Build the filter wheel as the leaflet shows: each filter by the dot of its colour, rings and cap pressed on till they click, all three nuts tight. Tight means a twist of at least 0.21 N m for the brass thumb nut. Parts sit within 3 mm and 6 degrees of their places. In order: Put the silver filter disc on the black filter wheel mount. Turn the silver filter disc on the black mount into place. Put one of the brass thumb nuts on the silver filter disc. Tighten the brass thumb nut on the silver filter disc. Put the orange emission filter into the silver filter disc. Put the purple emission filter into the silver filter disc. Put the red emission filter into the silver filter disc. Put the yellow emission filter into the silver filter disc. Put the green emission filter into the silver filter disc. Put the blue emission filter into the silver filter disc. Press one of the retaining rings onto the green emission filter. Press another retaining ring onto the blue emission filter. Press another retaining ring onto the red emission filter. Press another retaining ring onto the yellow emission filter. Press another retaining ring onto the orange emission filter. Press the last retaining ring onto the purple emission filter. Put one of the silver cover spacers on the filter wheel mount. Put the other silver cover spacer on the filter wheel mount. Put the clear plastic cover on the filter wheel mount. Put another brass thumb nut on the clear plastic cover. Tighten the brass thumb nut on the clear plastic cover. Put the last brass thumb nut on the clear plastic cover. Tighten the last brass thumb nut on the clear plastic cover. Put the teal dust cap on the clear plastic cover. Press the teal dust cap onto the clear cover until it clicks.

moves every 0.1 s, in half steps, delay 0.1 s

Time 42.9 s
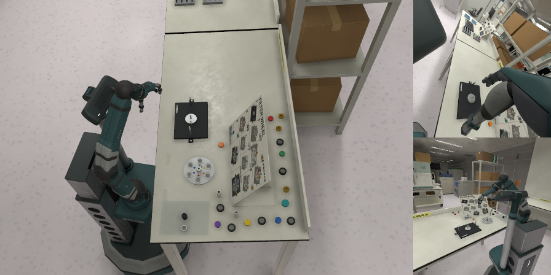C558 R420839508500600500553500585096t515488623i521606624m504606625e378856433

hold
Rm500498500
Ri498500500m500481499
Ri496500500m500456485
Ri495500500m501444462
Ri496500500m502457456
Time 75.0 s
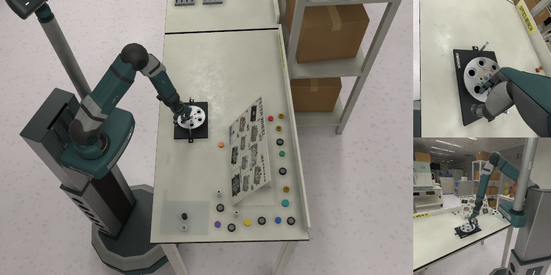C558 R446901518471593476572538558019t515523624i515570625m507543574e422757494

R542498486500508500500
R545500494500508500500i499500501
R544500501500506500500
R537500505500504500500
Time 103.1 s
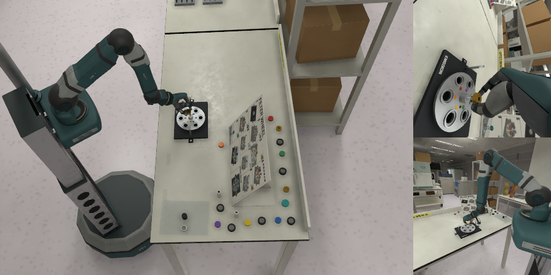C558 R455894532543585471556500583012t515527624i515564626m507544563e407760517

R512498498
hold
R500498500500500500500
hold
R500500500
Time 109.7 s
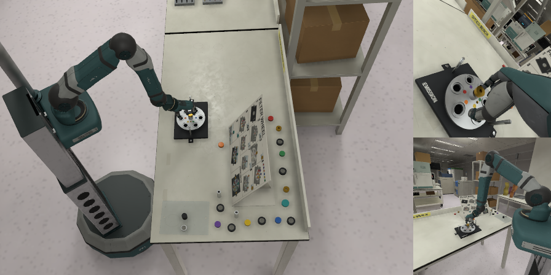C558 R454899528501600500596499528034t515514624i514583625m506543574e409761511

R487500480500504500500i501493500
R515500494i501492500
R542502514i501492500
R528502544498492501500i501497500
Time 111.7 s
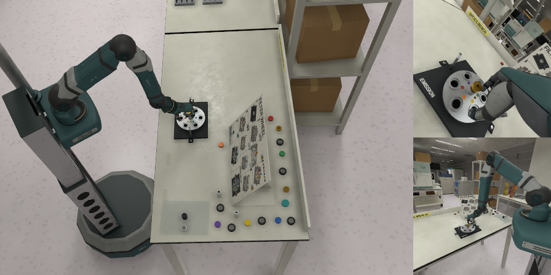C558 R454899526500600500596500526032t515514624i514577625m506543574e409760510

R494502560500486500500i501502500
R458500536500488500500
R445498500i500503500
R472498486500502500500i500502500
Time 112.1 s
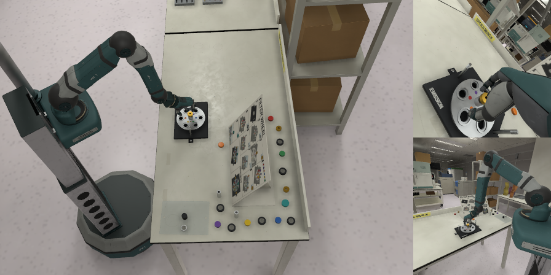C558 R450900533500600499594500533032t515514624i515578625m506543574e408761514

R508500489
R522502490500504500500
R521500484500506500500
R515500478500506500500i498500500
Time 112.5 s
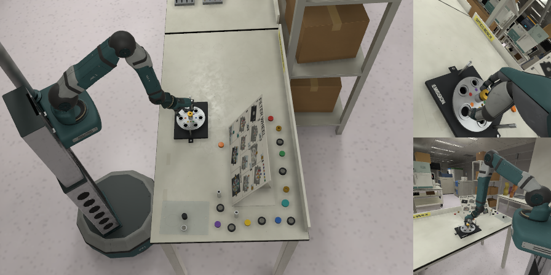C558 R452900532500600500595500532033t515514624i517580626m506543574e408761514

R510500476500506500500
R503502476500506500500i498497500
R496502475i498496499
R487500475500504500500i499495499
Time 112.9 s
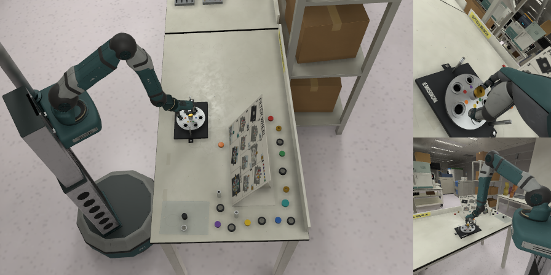C558 R454900528501600500596499528034t515514624i515583626m506543574e409761511

R486500478500504500500i500493499
R514500492
R541500512i501493500
R528502544500492500500
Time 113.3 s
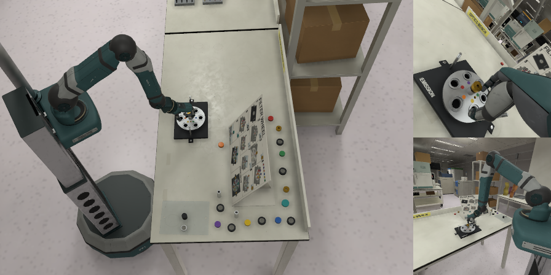C558 R456900526501600500596499527031t515514624i514577625m506543574e410761510

R493502563500486500500i501501501
R460500535500488500500i501503501
R447498499500496500500
R472498486500502500500
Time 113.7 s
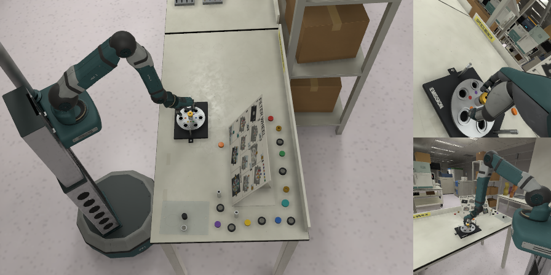C558 R450900533501600499594499533033t515514624i515579626m506543574e408761514

R506500490
R522502490500504500500
R521500484500506500500i498500499
R515500478501506502500
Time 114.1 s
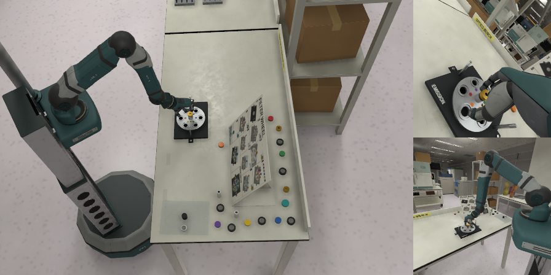C558 R452900532501600500595499532033t515514624i517580626m506543574e408761514

R510500476501506502500
R501502477500506500500i498496500
R494500476
R487500475500504500500i499494500
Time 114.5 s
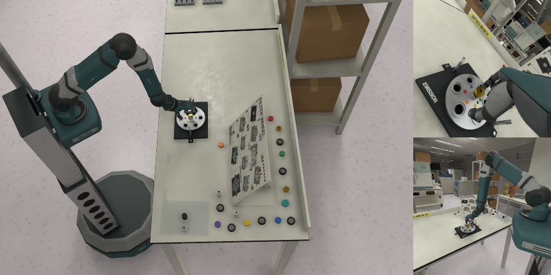C558 R453900528501600500596499528035t515514624i514584625m506543574e409761511

R488500477500504500500i500493500
R514502492i501492500
R541502512i502493500
R530502543500492500500
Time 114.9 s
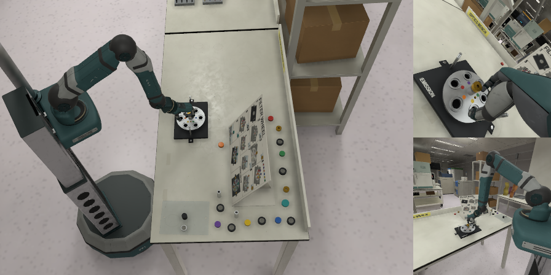C558 R454900526501600500596499527032t515514624i514577625m506543574e410761510

R495500562500486500500i501501500
R458498536500488500500i500503500
R444498498500496500500
R471500484500502500500i500502500
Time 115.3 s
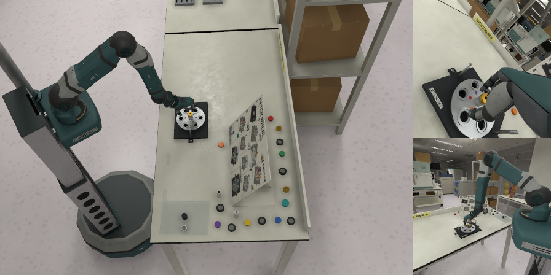C558 R452900534501600499594500533032t515514624i515578625m506543574e409761514

R506502490
R522502490501504502500
R521500484501506502500
R515500478500506500500i498500500
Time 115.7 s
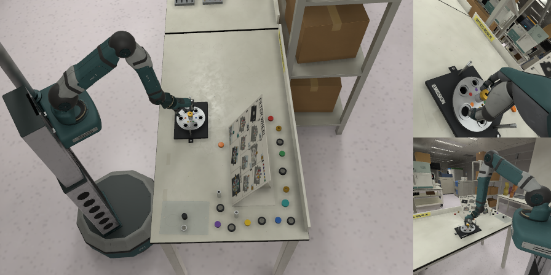C558 R452900532500600500595500532033t515514624i516580625m506543574e408761514

R509502475500506500500
R502502474500506500500i498497500
R496500475i499495500
R488500477500504500500i499494500
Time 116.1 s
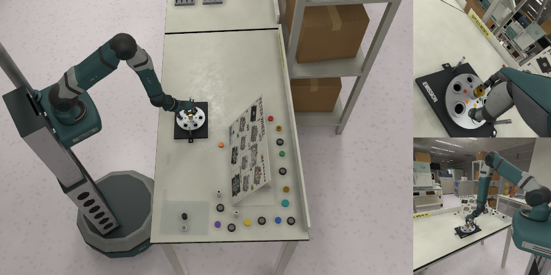C558 R453900528501600500596499528035t515514624i514583626m506543574e409761511

R487500480i500493500
R514500492i501492499
R544502506499502503500i502492499
R541502508i501497500
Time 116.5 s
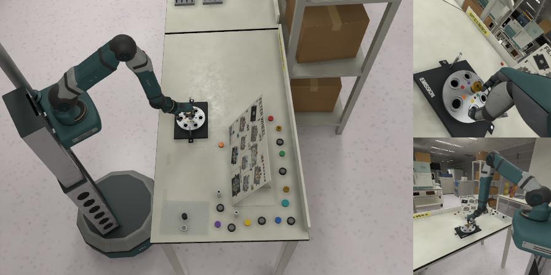C558 R454900525501600500596499527032t515514624i514577625m506543574e410761510

R518500504500500500500i501502500
Ri500504501
hold
R498500505
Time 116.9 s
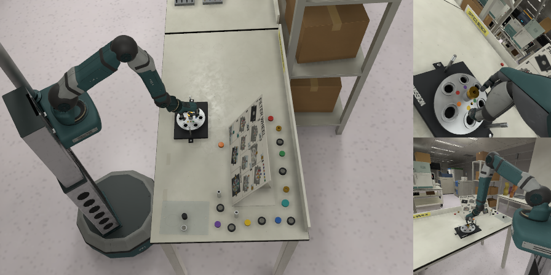C558 R458900526500600500596500526032t515514624i515578625m506543574e410762510

R490500533500492500500
R476500556500486500500
R456500536500488500500
R445500500500496500500
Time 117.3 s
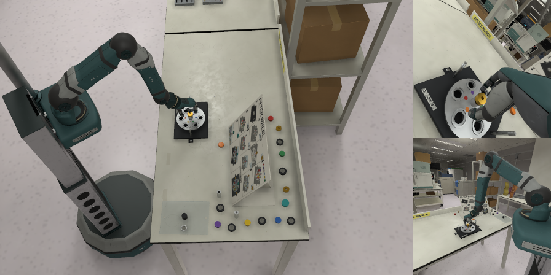C558 R455900533500600500595500533033t515514624i515580626m506543574e409762513

R472500486
R506502490500504500500
R519502490i499496499
R519502485500506500500
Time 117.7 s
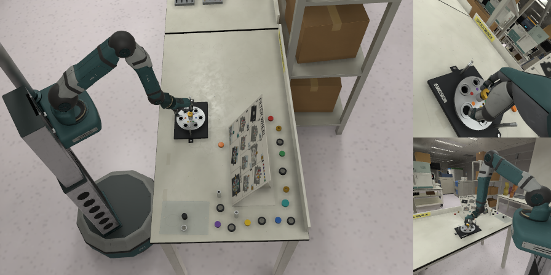C558 R451900532501600500595500533033t515514624i516581626m506543574e408761514

R514500479501506502500
R510500476501506502500
R503500476500506500500i498495500
R495502473
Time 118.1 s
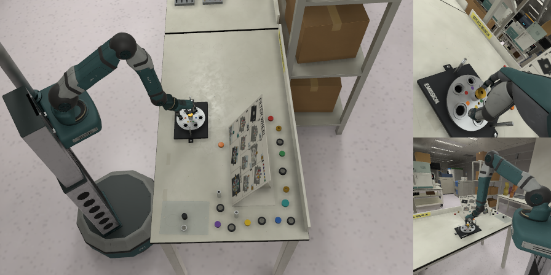C558 R454900529500600500596500529034t515514624i515582625m506543574e409761512

R486502474500504500500i499493500
R486500478500504500500i500492500
R515500494i501491500
R542500514
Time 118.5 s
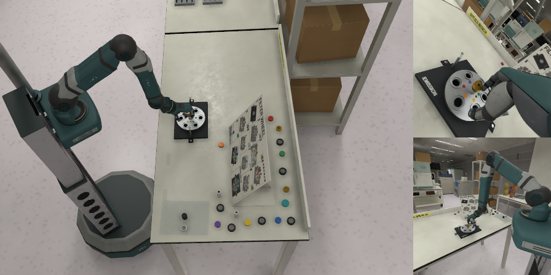C558 R453900525501600500596499527032t515514624i514578625m506543574e410761510

R528502544499492503500
R492502561500486500500i501503500
R460500535500488500500
R447498499500496500500i500504500
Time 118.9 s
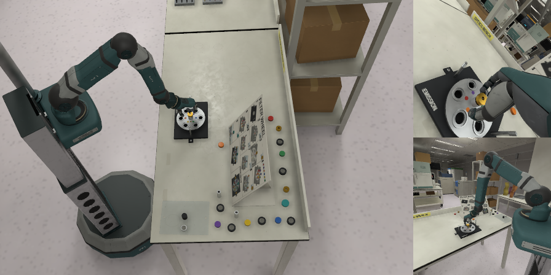C558 R453900534500600499594500533031t515514624i515577625m506543574e409762514

R474498485i500502500
R505500488500504500500
R519502490
R521502484500506500500
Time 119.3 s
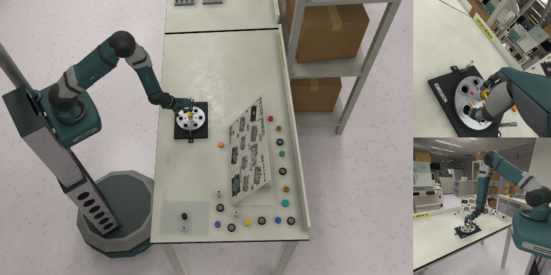C558 R451900532500600499595500533033t515514624i517579625m506543574e408761514

R515502478500506500500i498500500
R510500476500506500500i498498500
R503500476500506500500i498496500
R496500475500506500500
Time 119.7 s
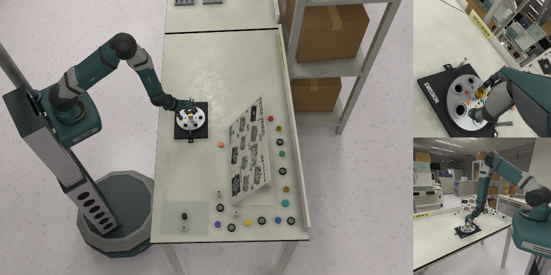C558 R454900528501600500596499529034t515514624i515583626m506543574e409761511

R487500475i499494499
R486500478500504500500i500493499
R515500494i501492499
R542502514i501493500
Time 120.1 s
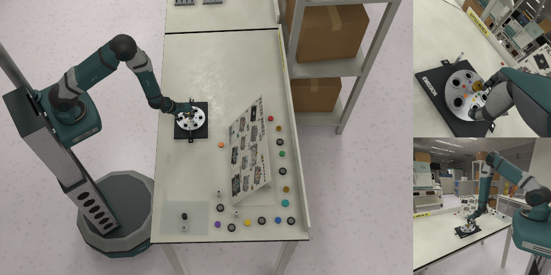C558 R452900525501600500596499527033t515514624i513580625m506543574e410761510

R528502544498492501500i501497500
R492502561498486501500i501502501
R458498536500490500500
R447498499i500503500
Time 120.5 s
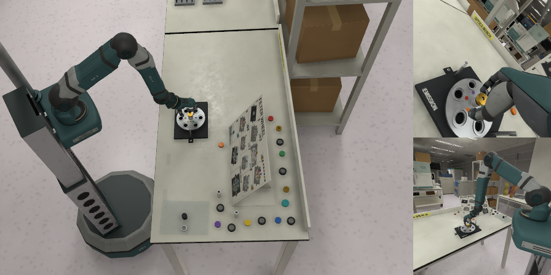C558 R455901534500600499594500533031t515514624i515577625m506543574e409762513

R474500485i500502500
R506502490500502500500
R519502490500504500500
R521500484500506500500
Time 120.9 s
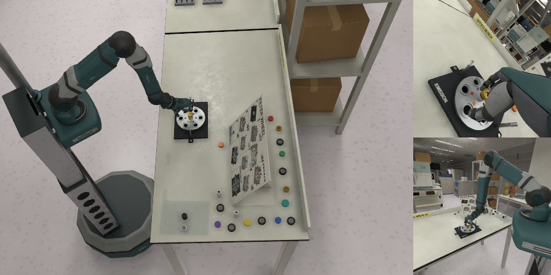C558 R451900532501600500595500533032t515514624i516579625m506543574e408761514

R515500478500506500500i498500500
R510500476500506500500
R503500476500506500500i498496500
R496500475
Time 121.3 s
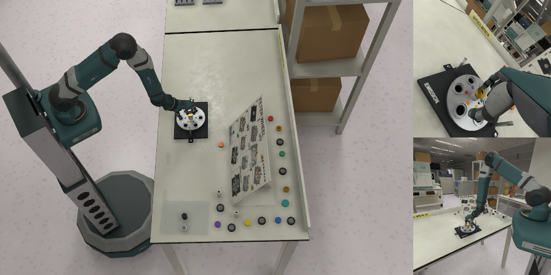C558 R454900529501600500596499529034t515514624i515583626m506543574e409761512

R487502475498504501500i499494499
R486502478501504502500i500493499
R514500492i501492499
R543500513500500500500i502493500
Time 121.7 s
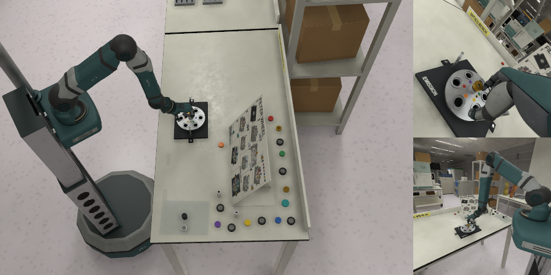C558 R452900525500600500596500526033t515514624i513580625m506543574e410761510

R530502543500492500500i501497500
R493502563500486500500i501502501
R458500536500488500500
R444498498500496500500i500503500
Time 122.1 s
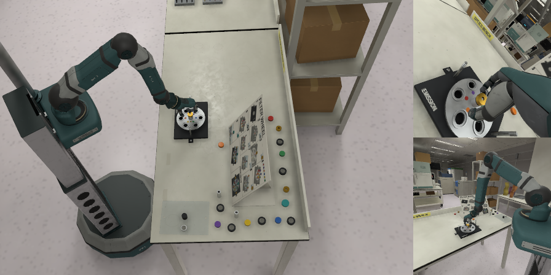C558 R453901534500600499594500533032t515514624i515578625m506543574e409762514

R471498484
R508500489500504500500
R522502490
R521500484500506500500i498500500
